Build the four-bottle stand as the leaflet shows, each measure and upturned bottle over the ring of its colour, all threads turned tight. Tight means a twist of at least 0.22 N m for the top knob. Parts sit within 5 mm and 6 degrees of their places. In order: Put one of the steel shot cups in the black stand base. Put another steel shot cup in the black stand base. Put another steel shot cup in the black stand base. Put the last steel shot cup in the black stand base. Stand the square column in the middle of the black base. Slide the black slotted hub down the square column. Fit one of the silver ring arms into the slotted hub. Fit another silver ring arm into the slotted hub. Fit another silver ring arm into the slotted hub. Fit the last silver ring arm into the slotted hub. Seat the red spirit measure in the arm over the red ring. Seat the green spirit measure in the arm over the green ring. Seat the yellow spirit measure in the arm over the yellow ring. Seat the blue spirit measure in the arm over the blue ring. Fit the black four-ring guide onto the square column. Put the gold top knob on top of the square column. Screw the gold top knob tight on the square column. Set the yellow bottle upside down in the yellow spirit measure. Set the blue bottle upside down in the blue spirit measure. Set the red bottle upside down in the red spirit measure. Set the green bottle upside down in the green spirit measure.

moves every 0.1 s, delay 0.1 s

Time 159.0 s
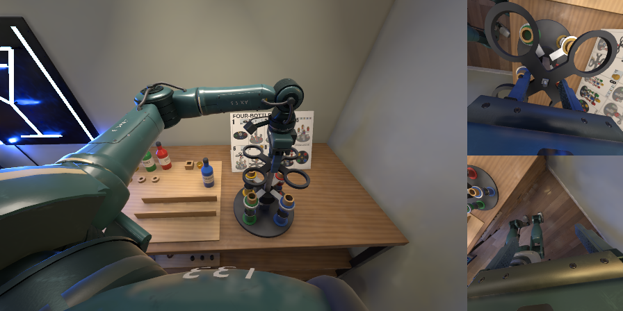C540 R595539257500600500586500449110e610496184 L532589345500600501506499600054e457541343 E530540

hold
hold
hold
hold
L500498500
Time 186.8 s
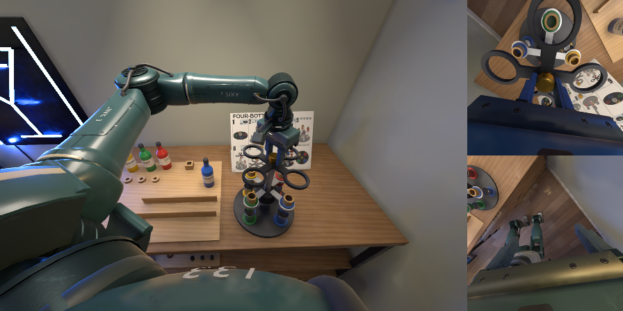C540 R595539257500600500586500449110e610496184 L532585346511599507451499587032e451531342 E530540

L501499497499559498500
L500499497499558499500e504506501
L500499498500558499500
L499499498500558500500
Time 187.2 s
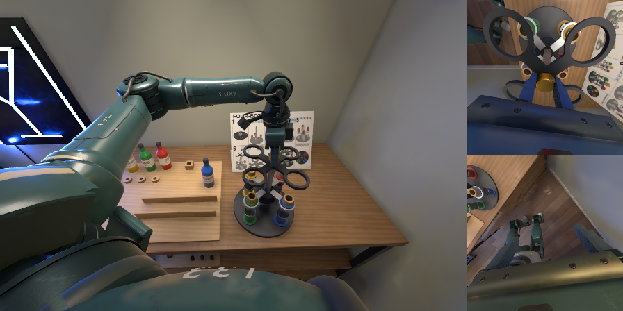C540 R595539257500600500586500449110e610496184 L533585345513599495533500595032e450535342 E530540

L499499498500558499500
L499499499501559499500e512501500
L498499500501559499500
L498499500501559498500
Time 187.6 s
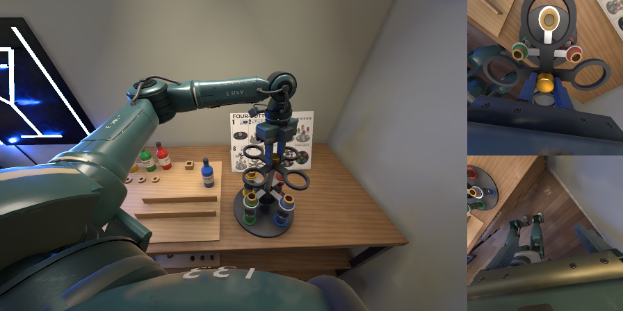C540 R595539257500600500586500449110e610497184 L532585344505599486592501539032e455537342 E530540

L499499500501558498500
L499499500501558498500
L499499501500558498500e510498499
L499499501500558498500
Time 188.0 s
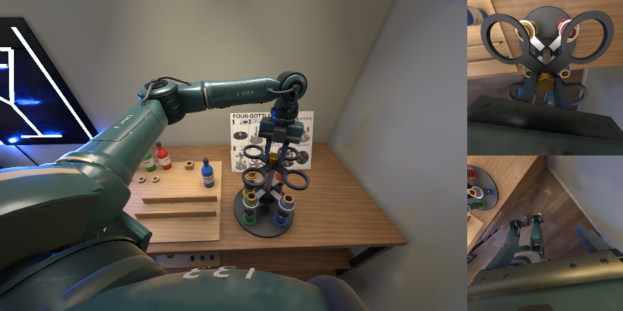C540 R595539257500600500586500449110e610497184 L531585344493599487591501458032e461538342 E530540

L499500501500558498500
L500500501499555498500
L500500501499535499500
L500499500499514499500
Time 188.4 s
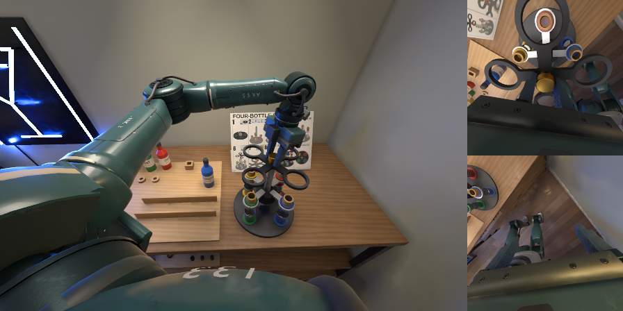C540 R595539257500600500586500449110e610496184 L531585345486599496531501405032e463537342 E530540

hold
hold
L500499499499500500500
hold
L500499499499500500518
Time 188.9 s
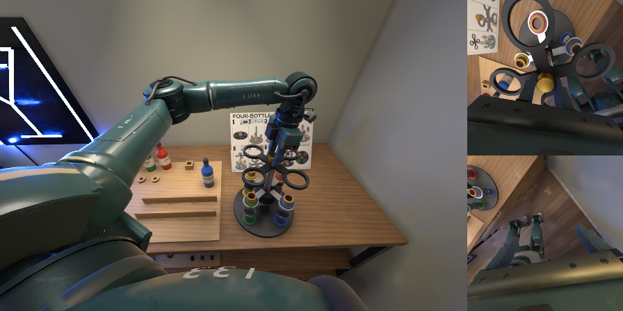C540 R595539257500600500586500449110e610496184 L531585345486599498519500402032e463537342 E530540

hold
L500500500
hold
L500501500500487500500
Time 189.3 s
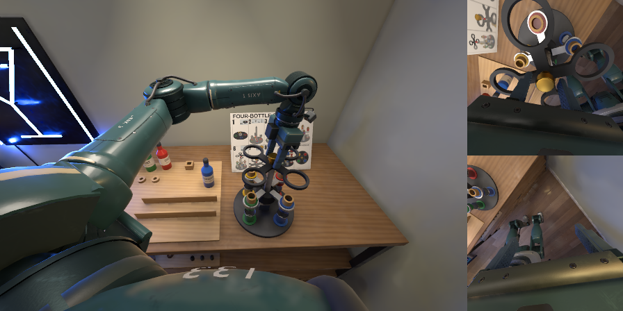C540 R595539257500600500586500449110e610496184 L531585345486599497519500402050e463537342 E530540

L500500499500465500500
L501500499499449501500e494498500
L502500499499443501500
L502500499499442501500
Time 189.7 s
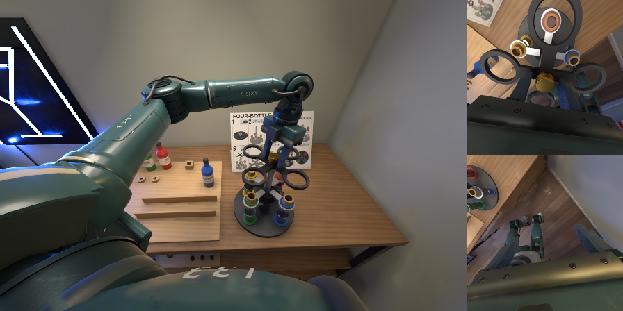C540 R595539257500600500586500449110e610496184 L531584344489599490566500425050e463537342 E530540

L502499498500442500500
L501500499500442501500
L502500500499442501500
L502500500499442500500
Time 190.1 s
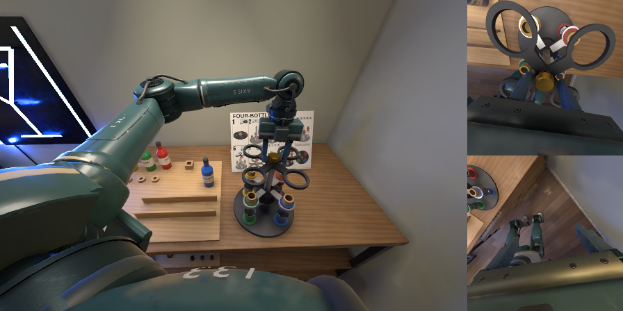C540 R595539257500600500586500449110e610496184 L532584344499599486600500499050e458537342 E530540

L502500500499442500500
L502500501499442501500
L502500502499442501500e489492499
L501500502500441501500
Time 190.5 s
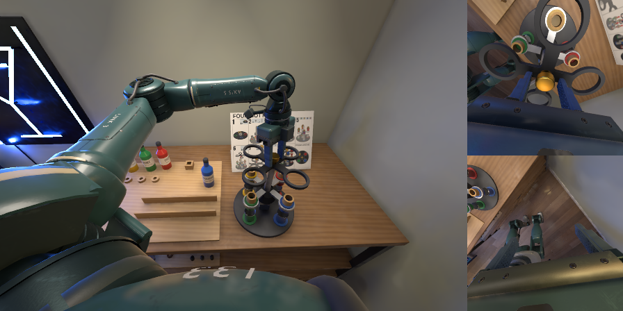C540 R595539257500600500586500449110e610496184 L533584344510599490568501573050e453537343 E530540

L500500502500441501500
L500500502499442501500
L500500502499442501500
L500500502499442501500
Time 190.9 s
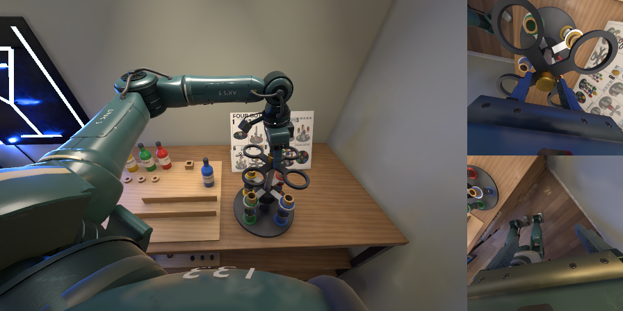C540 R595539257500600500586500449110e610496184 L533584345514599501491500600050e450533342 E530540

L499500501499441501500
L498500501500441501500
L498500501500442501500
L498500501499442501500e512492499
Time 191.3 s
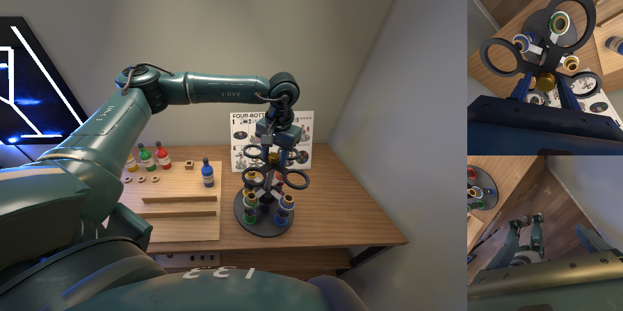C540 R595539257500600500586500449110e609496184 L532584346508599511420500560050e452531342 E530540

L498501501499442501500
L498500501500442501500
L498500500500442501500
L498500499500441501500
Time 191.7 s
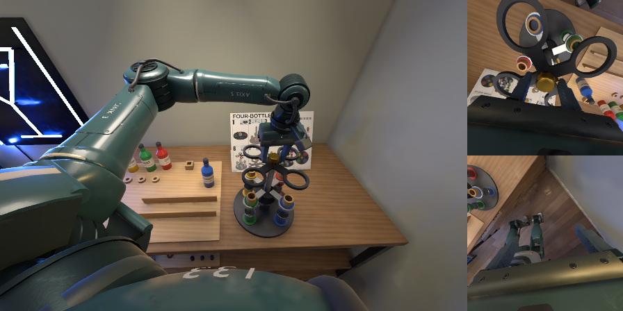C540 R595539257500600500586500449110e610497184 L531585346497599513402500481050e457529341 E530540

L498500499500442501500e511495498
L499500499500442501500
L499500499499442501500
L499500498499454500474
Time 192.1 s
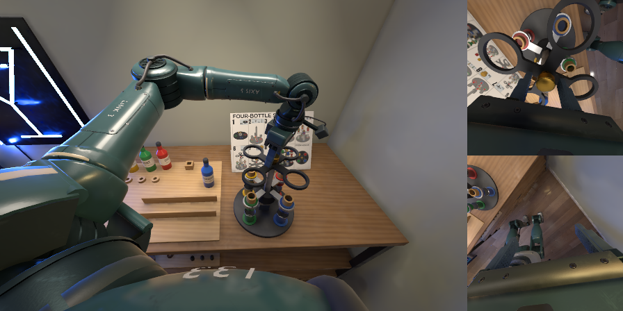C540 R595539257500600500586500449110e610497184 L531585346488599507449500414050e462527341 E530540

L499500499500477500500
hold
hold
L500500500500500500500
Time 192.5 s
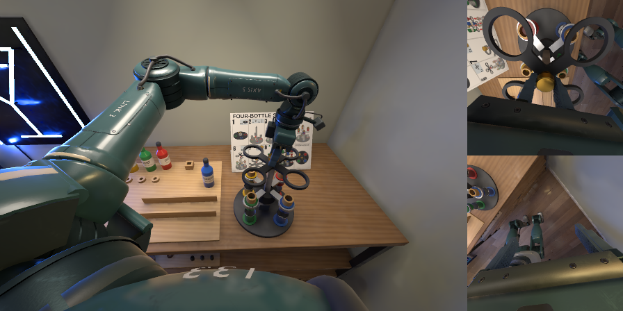C540 R595539257500600500586500449110e610496184 L530585345486599503477499403032e463527340 E530540

hold
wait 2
L501500501500523500500
L501500502500547499500
L501500502501557499500
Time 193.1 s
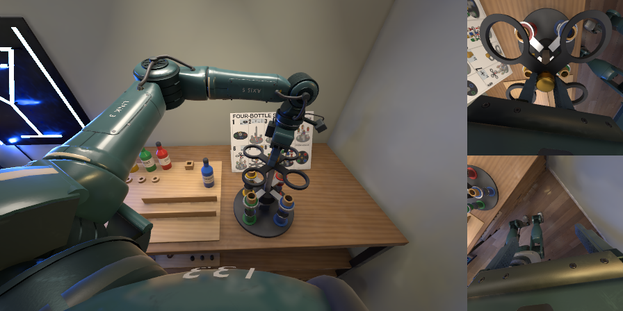C540 R595539257500600500586500449110e610496184 L531585345487599505457499410032e463527340 E530540

L501500501501557499500e490500501
L502500501501558498500
L503500501500559498500
L503500501500558498500
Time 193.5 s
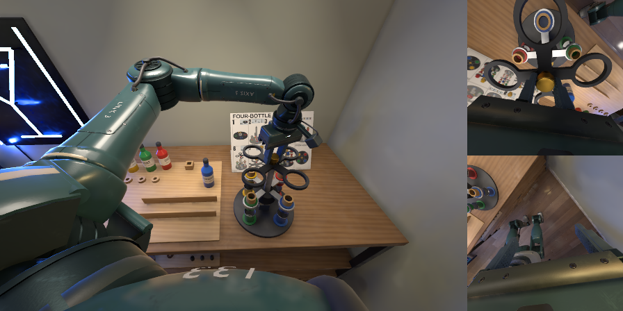C540 R595539257500600500586500449110e610497184 L531585346495599512404499471032e459528341 E530540

L503500500501558498500e485503501
L503500499501558497500
L503500499500559497500
L503500498499558498500
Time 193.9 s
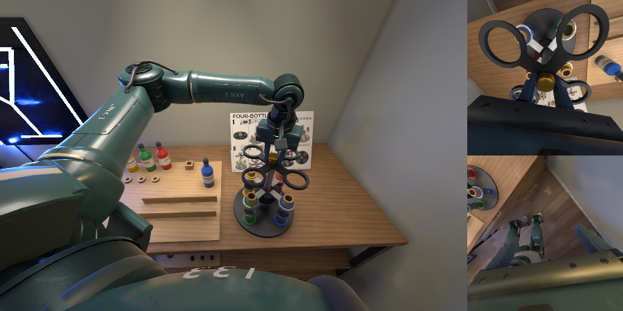C540 R595539257500600500586500449110e610497184 L532585346506599512414499551032e454529342 E530540

L502499498499558498500
L502499497499558498500
L501499498499558498500e496507501
L501499497499559498500
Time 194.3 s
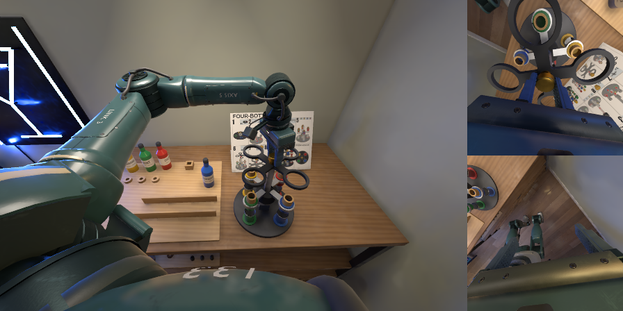C540 R595539257500600500586500449110e610497184 L533585345513599503481499598032e451533342 E530540

L501499497499559498500
L500499497500558499500
L499499498500558499500
L499499499501559499500e510501500
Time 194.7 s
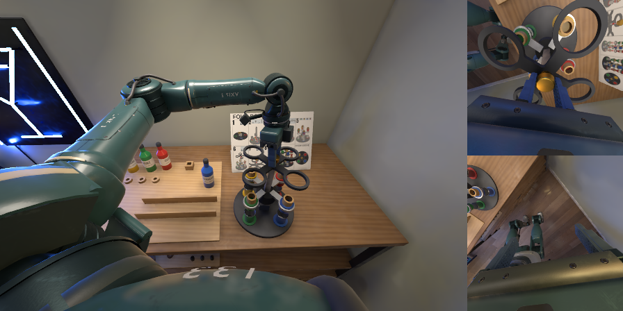C540 R595540257500600500586500449110e610497184 L532586344511599491560501580032e451537342 E530540

L499499499501559499500
L499499500501559499500
L499499500501558498500
L498499501501559498500
